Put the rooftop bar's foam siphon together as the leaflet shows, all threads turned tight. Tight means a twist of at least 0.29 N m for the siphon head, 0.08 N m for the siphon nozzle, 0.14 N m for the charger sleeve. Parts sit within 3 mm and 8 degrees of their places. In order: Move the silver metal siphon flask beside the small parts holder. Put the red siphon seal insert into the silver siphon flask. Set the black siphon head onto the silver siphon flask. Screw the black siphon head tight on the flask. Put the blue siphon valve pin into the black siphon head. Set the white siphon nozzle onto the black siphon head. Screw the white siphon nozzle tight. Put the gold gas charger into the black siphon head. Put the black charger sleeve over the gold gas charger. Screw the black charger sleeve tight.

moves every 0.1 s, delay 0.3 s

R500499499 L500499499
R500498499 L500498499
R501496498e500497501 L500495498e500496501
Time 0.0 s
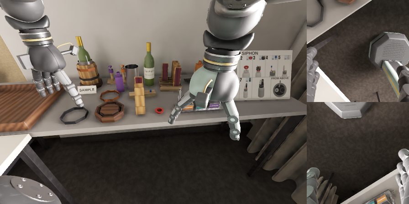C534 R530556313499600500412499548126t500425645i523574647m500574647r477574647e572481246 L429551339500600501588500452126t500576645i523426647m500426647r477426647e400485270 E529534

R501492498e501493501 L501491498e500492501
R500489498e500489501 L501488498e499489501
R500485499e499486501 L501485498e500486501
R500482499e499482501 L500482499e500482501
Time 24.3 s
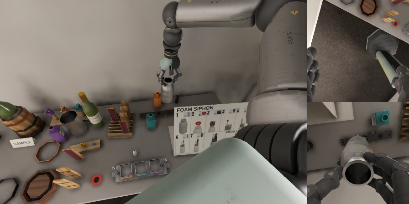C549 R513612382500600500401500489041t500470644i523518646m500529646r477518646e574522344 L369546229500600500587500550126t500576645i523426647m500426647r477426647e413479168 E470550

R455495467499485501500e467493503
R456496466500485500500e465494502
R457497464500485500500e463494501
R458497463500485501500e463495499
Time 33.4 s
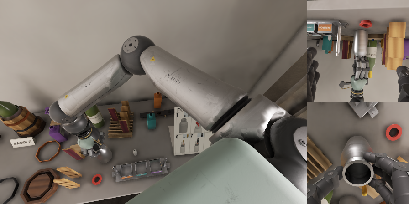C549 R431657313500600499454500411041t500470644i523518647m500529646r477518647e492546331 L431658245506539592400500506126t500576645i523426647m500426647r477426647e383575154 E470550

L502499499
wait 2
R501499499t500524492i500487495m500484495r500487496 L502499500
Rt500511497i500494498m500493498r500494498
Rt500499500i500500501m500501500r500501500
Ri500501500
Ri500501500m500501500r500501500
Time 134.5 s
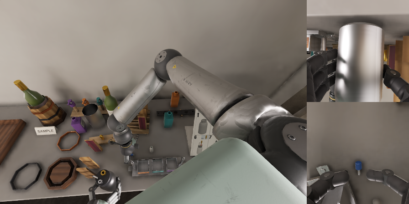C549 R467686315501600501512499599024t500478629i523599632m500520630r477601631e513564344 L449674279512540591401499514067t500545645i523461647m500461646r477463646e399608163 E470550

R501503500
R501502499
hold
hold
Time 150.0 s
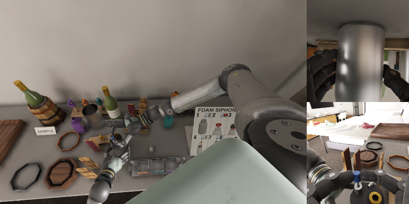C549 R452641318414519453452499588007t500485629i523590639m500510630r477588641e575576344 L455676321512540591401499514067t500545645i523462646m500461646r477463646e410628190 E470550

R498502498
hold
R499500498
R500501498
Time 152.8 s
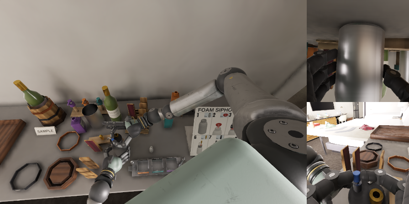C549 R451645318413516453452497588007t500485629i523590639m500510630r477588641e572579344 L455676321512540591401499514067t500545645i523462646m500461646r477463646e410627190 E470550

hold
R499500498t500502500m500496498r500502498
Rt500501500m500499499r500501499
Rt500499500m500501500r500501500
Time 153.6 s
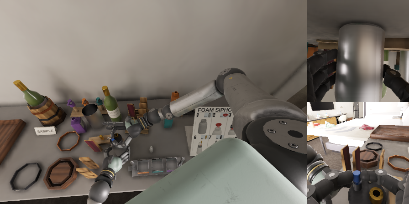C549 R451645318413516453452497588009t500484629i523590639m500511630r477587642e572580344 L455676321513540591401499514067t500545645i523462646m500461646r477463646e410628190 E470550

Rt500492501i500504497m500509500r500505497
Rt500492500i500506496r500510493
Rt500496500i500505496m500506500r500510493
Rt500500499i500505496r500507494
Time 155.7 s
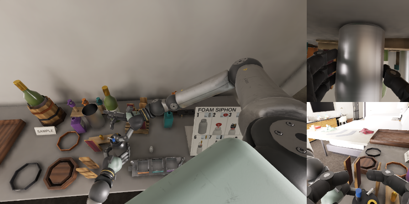C549 R454630320413516453452497588026t500477630i523601630m500521631r477601630e580570344 L455676321512540591401499514067t500545645i523462646m500461646r477463646e410627190 E470550

Rt500473501
Rt500484498m500512499
Rm500507499
Rt500497499
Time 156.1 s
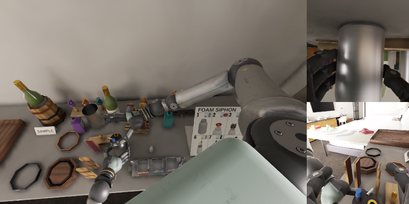C549 R454630320413516453452497588112t500435647i523578645m500565648r477578645e580570344 L455676321512540591401499514067t500545645i523462646m500461646r477463646e410627190 E470550

R500499499501500499500t500502499i500496500m500496499r500495500
R500499499503499498500t500506499i500492500m500492499r500492500
R501499499509498498500t500509499i500490500m500489499r500490500
R502498498517497498500t500510499i500490500m500490500r500490500
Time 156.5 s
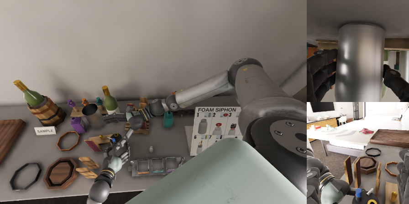C549 R454630320413516453452497588126t500425646i523574646m500574647r477575646e580570344 L455676321512540591401499514067t500545645i523462646m500461646r477463646e410627190 E470550

R503497498527493498500t500510500i500490500m500490500r500489500
R506498499536488499500t500508500i500489500m500489500r500489500
R509498499542483498500t500507500i500488500m500488500r500488500e494464506
R512498499545479497500t500506500i500488500m500488500r500488500e493466505
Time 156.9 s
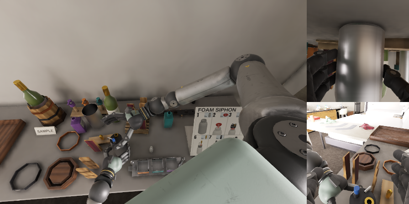C549 R455630319415528454449482584108t500435645i523562647m500561647r477562646e580563345 L455676321512540591401499514067t500545645i523462646m500461646r477463646e410627190 E470550

R514497499545474496500t500507499i500488500m500488500r500488500
R517497498543471494500t500508499i500488500m500488500r500488500
R520498499541467492500t500509499i500488500m500488500r500488500
R522498500537464490500t500509500i500488500m500488500r500488500
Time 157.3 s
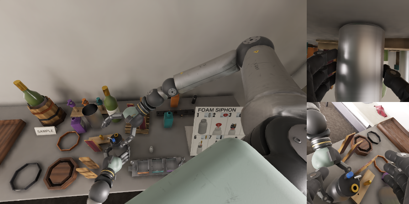C549 R459630320429558461430442541086t500443645i523548647m500547647r477548646e578549347 L455676321512540591401499514067t500545645i523462646m500461646r477463646e410627190 E470550

R523498500534462488500t500510500i500488500m500488500r500488500e468467503
R524499498531459487500t500511500i500489500m500490500r500489500e460467500
R524500498527457486500t500510500i500495500m500495500r500495500e454464497
R523499499522457485500t500511500i500495500m500496500r500495500e453466494
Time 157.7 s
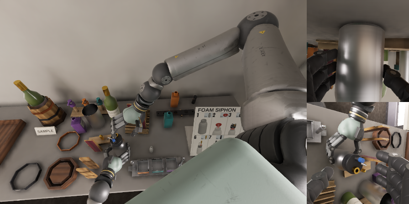C549 R469630320455585475421448466064t500452645i523535647m500534647r477535646e567533349 L455676321512540591401499514067t500545645i523462646m500461646r477463646e410628190 E470550

R522499498517456486500t500511500e458472492
R521500498513455488500t500512500e466478492
R520500499509455491500t500502500i500497500m500498500r500498500e478488494
R517500500505454494500t500501500i500499500m500499500r500499500e493500500 L501500499
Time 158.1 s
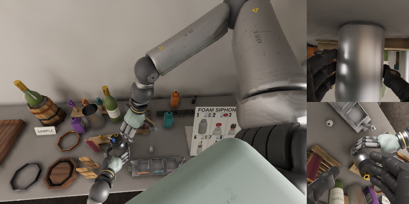C549 R480630320485599492457486411045t500463645i523527647m500526647r477527646e549518347 L455676321512540591401499514067t500545645i523462646m500461646r477463646e410628190 E470550

R514502499502454497500t500502500m500501500r500500501
R512504499501454499500t500502500m500499500r500499500
R510506499500455500500t500505499i500498499m500498499r500498499e508513505
R507510499500455500500t500502500i500501500m500501500r500500499
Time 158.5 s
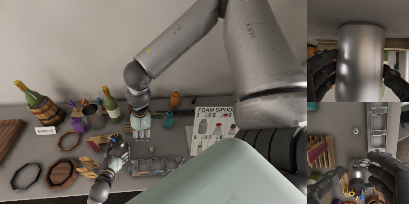C549 R488630321499600499523499403037t500469645i523524647m500524647r477524646e545516346 L455676321512540591401499514067t500545645i523462646m500461646r477463646e410628191 E470550

R506516500500455500500t500502500m500501500r500501500
R504521500500455500500e499522507
R504526499500458500500t500501500e502534510
R504530499500463500500e502536510
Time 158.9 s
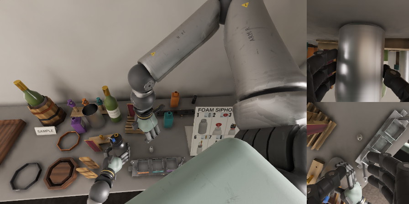C549 R492634321500600500580500440034t500472645i523524646m500524646r477524646e547521348 L455676321512540591401499514067t500545645i523462646m500461646r477463646e410627190 E470550

R505532499500472500500
R506533499500482501500e502532505
R505531499500490501500e505533504
R505528499e501529502
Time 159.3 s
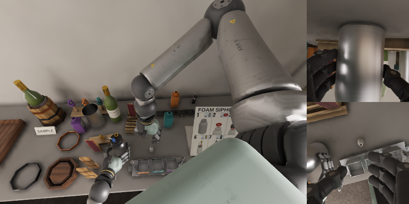C549 R494647321500600500600500495034t500473645i523525647m500525646r477525646e546535351 L455676321512540591401499514067t500545645i523462646m500461646r477463646e410627190 E470550

R504522499
R503517499
R502512499
R502508499e502509500
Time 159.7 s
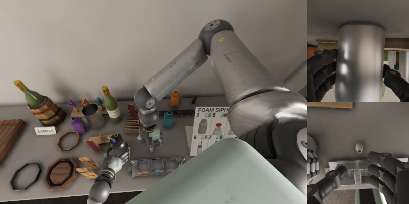C549 R495660321500600499600500508034t500473645i523525647m500525646r477525646e548547352 L455676321512540591401499514067t500545645i523462646m500461646r477463646e410628190 E470550

R501504499e504509500
hold
hold
hold
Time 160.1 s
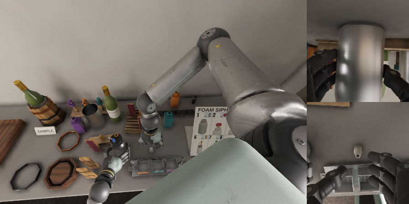C549 R496665321500600500600500507034t500473645i523525647m500525646r477525646e549551353 L455675321512540591401499514067t500545645i523462646m500461646r477463646e410628190 E470550

R500506500t500503500i500498500m500498500r500498500 Le503494502
R500514501m500499500r500499500
R500523502501500499500t500501500i500499500e498524498
R500528501t500501500i500499500e502530498
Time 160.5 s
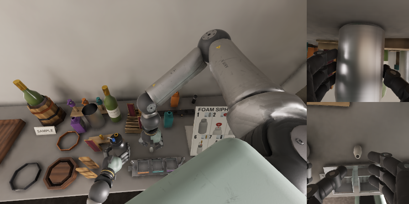C549 R496667321500600500600500507033t500473645i523525647m500525646r477525646e548552353 L455676321512540591401499514067t500545645i523462646m500461646r477463646e410628190 E470550

R500527501t500504499i500498500m500498500r500498500
R500524501t500501500i500499500m500500501r500499500
R500518500t500504500i500498500m500498500r500498500
R500512499t500499500i500501500m500499500r500500501
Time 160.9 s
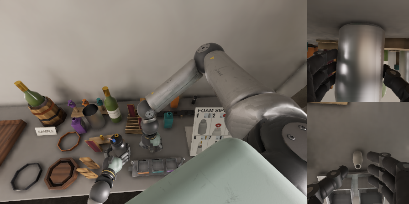C549 R496679322501600500600499507030t500475645i523523647m500523646r477523646e548563351 L455677321512540591401499514067t500545645i523462646m500461646r477463646e411628190 E470550

R501506498m500499500r500500501
R501503499i500501500r500501500
Rr500500499
hold
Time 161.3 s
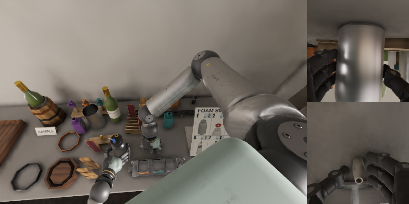C549 R496685322501600500600499507027t500477644i523522647m500522647r477523647e547567351 L455677321512540591401499514067t500545645i523462646m500461646r477463646e411628190 E470550

hold
Rt500502500i500497500m500496500r500496500
Rt500504500i500495500m500495500
Rm500495500
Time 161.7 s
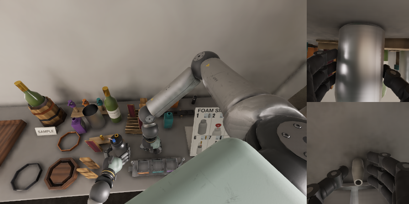C549 R496686322501600500600499507028t500476644i523523647m500522647r477523646e547567351 L455677321512540591401499514067t500545645i523462646m500461646r477463646e411628190 E470550

Rt500504500i500495500m500495500r500496500
Rt500504500i500495500r500496500
Rr500496500
Rt500500501i500500499r500501500
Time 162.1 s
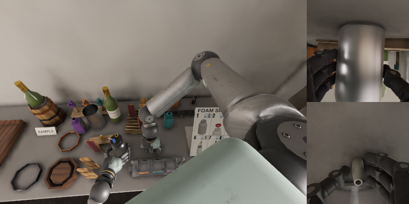C549 R496686322500600500600499507020t500479644i523518647m500517647r477519646e547567351 L455677321512540591401499514067t500545645i523462646m500461646r477463646e411628190 E470550

Rt500502499i500500499m500497498r500500499
Rt500505498i500499499m500495498r500499499
hold
Rt500505498i500498500r500498500
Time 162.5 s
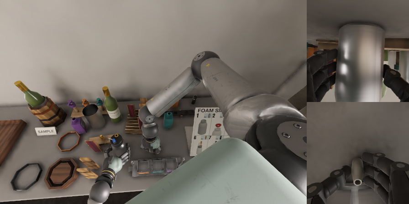C549 R496686322500600500600499507018t500480645i523515646m500516647r477517646e547567351 L455677321512540591401499514067t500545645i523462646m500461646r477463646e411628190 E470550

Rm500495499
hold
Rt500504499
Ri500499500m500494498
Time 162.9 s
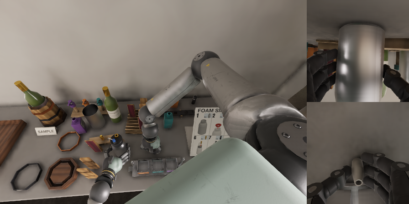C549 R496686322500600500600499507017t500482644i523514646m500516647r477515646e547567351 L455677321512540591401499514067t500545645i523462646m500461646r477463646e411628190 E470550

R500493499
R499483499
R493471499500495500500
R483461497500485500500 Lt500469494i500517498
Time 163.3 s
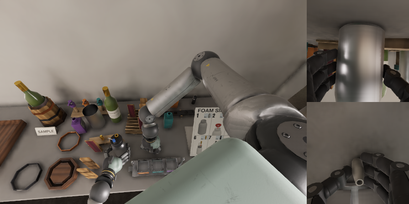C549 R496685322500600500600500507016t500482644i523513646m500516647r477514646e547567351 L455677321512540591401499514067t500545645i523462646m500461646r477463646e411628190 E470550

R472455497500477500500
R465456496500472500500e468466499
R461458495500470500500
R459458495500469499500
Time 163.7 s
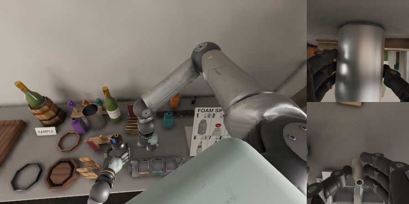C549 R489669321500600500596500527016t500482644i523513646m500516647r477514646e542557352 L455677321512540591401499514067t500545645i523461646m500461646r477463646e410628190 E470550

R459459495500470499500
R459458495500470500500
R461460495500471500500
R464463495500473500500
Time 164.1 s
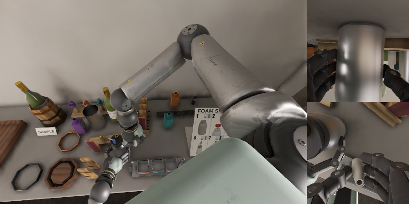C549 R471651319500600501574499567016t500482644i523513646m500516647r477514646e527543350 L455678321512540591401499514067t500545645i523461646m500461646r477463646e411628191 E470550

R471472496500479500500
R482486497500488500500
R490496499500495500500
R496499500500498501500
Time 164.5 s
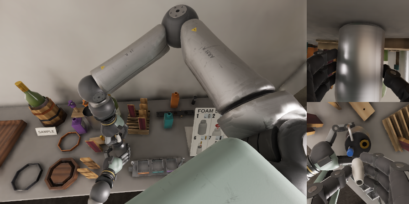C549 R456636317500600501542499591016t500482644i523513646m500516647r477514646e516532344 L455678321512540591401499514067t500545645i523461646m500461646r477463646e411628191 E470550

R499500499
R500499499
R500499499500500500500
hold
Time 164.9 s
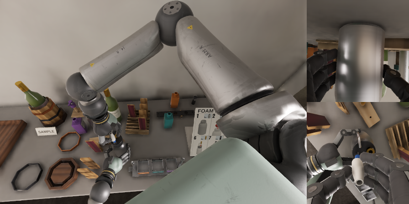C549 R452635317499600501537499593016t500482644i523513646m500516647r477514646e514531343 L455678321512540591401499514067t500545645i523461646m500461646r477463646e411628191 E470550

hold
hold
hold
R502500500
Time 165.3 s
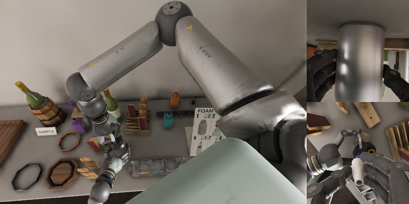C549 R452635317500600501537499593016t500482644i523513646m500516647r477514646e514531343 L455678321512540591401499514067t500545645i523461646m500461646r477463646e411628191 E470550

hold
R502500500
hold
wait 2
R501500499501500499500
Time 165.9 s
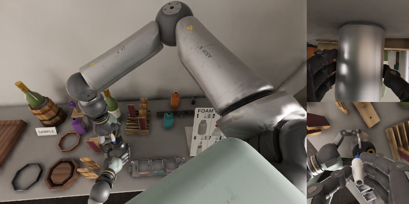C549 R452635317500600501537499593016t500482644i523513646m500516647r477514646e514531343 L455678321512540591401499514067t500545645i523461646m500461646r477463646e411628191 E470550

R501502499502500498500
R500504499503500498500
R499504498504501498500
R499503498504505498500
R500503499502510499500
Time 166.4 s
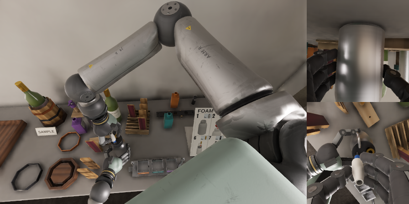C549 R453636317502600503537497593016t500482644i523513646m500516647r477514646e511532342 L455678321512540591401499514067t500545645i523461646m500461646r477463646e411628191 E470550

R501503500500514500500
R502502500500516501500
R502502500500518501500e498500498
R501503500500518500500m500493498r500499500e496495496
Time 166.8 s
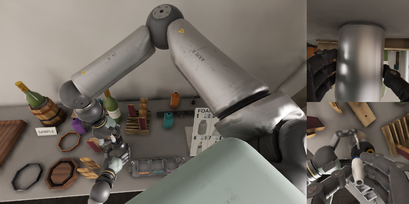C549 R452638317505600506547493588016t500482644i523513646m500516647r477514646e509533341 L455678321512540591401499514067t500545645i523461646m500461646r477463646e411628191 E470550

R500504499500518500500e495497496
R501504499501518500500
R501503500501518500500
R501503500500518500500
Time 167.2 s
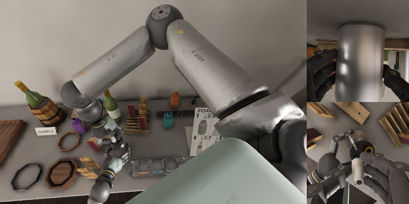C549 R452639317506600504568493573016t500482644i523513646m500516647r477514646e507532340 L455677321512540591401499514067t500545645i523461646m500461646r477463646e411628191 E470550

R501502500500518500500
R501501499500518500500
R501500499500518501500e501503501
R501500500500518501500e500496499
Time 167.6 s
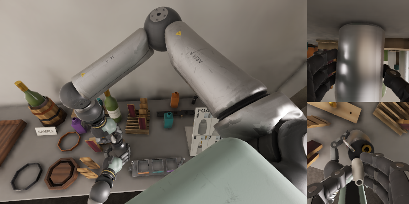C549 R452640317507600503586492551016t500482644i523513646m500516647r477513646e507535340 L455677321512540591401499514067t500545645i523461646m500461646r477463646e411628191 E470550

R502501500500518500500
R502501499500517500500
R501502499500513500500e499504500
R501503500500508500500
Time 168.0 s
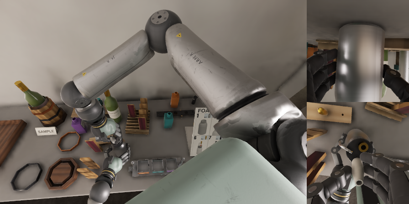C549 R452641317507600501596493525016t500482644i523513646m500516647r477513646e508535341 L455677321512540591401499514067t500545645i523461646m500461646r477463646e411628191 E470550

R501504500500504500500
R501504500
R501503499
hold
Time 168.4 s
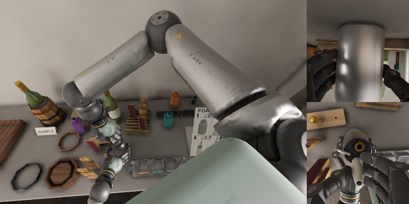C549 R452642317508600499599492508016t500482644i523513646m500516647r477513646e508536341 L455677321512540591401499514067t500545645i523461646m500461646r477463646e411628191 E470550

Rm500492497
hold
hold
R500500499501505502500t500504499i500499500
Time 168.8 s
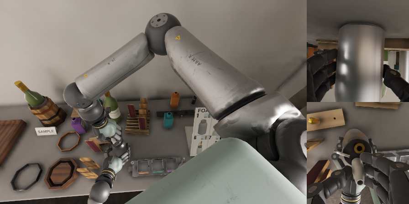C549 R452643317508600499599492508016t500482644i523513646m500517647r477513646e507537341 L455677321512540591401499514067t500545645i523461646m500461646r477463646e411628191 E470550

R500500499501512503500m500491497r500499500
R501500499502521504500
R501500500502531504500
R500500499502542504500
